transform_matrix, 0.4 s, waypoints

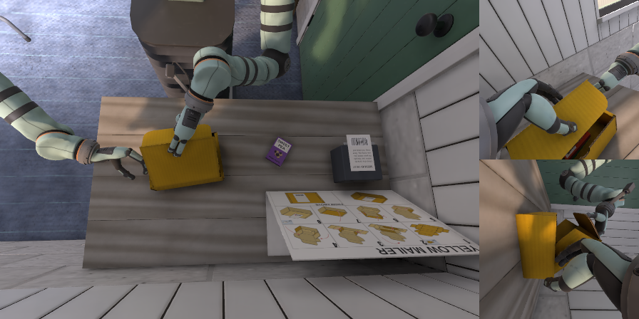R 572 -111 834, 61 50 -61, -36 86 35, 34, tips 13 16 105, 16 63 106, 4 62 105. L 499 2 919, 12 -44 -89, -98 10 -18, 49, tips 13 -8 105, 18 -70 106, 3 -70 105. Base. Camera 671 124 1500, -20 7 -98, 1 100 7
right matrix: -0.707 -0.357 0.610 0.572 -0.003 0.864 0.503 -0.111 -0.707 0.354 -0.612 0.834; gripper: 0.034; thumb: 0.013 0.016 0.105; index: 0.016 0.063 0.106; middle: 0.004 0.062 0.105
left matrix: -0.169 -0.978 0.119 0.499 -0.892 0.101 -0.440 0.002 0.419 -0.181 -0.890 0.919; gripper: 0.049; thumb: 0.013 -0.008 0.105; index: 0.018 -0.070 0.106; middle: 0.003 -0.070 0.105
base: 0.000 0.000 0.000

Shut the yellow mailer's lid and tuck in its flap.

right matrix: -0.708 -0.357 0.610 0.573 -0.013 0.869 0.494 -0.110 -0.706 0.342 -0.620 0.829; gripper: 0.033; thumb: 0.013 0.017 0.105; index: 0.019 0.061 0.106
left matrix: -0.227 -0.942 0.247 0.508 -0.899 0.105 -0.425 0.003 0.375 -0.319 -0.871 0.897; gripper: 0.050; thumb: 0.012 -0.007 0.105; index: 0.018 -0.072 0.106; middle: 0.003 -0.072 0.105
